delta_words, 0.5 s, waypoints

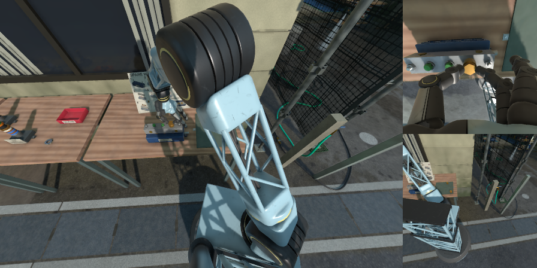R -193 640 547, 0 100 -1, 100 0 -5, 23, tips 0 -24 175, 30 95 176, 0 22 178, -30 97 176. Base. Camera 1626, 0 82 57, 100 0 0

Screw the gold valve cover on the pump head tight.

R away 1 cw 2 open 10t500494500i500500500m500505500r500500500 B500500500
